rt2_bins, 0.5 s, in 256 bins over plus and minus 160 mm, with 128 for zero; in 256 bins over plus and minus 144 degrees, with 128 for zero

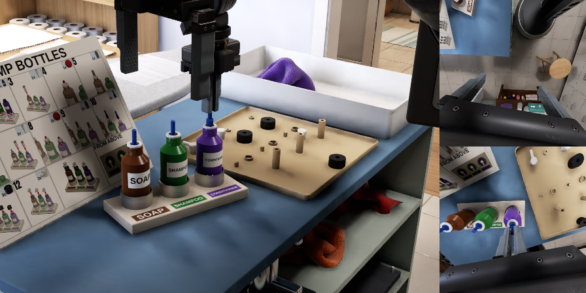R 510 -127 183, 0 0 -100, -40 -92 0, 7. L 389 359 405, 0 0 -100, -91 42 0, 110. Base. Camera 80 1046 650, 30 -86 -40, -94 -34 3

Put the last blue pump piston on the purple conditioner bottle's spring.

0 128 128 119 128 128 128 244 128 128 128 128 128 128 0 128 128 128
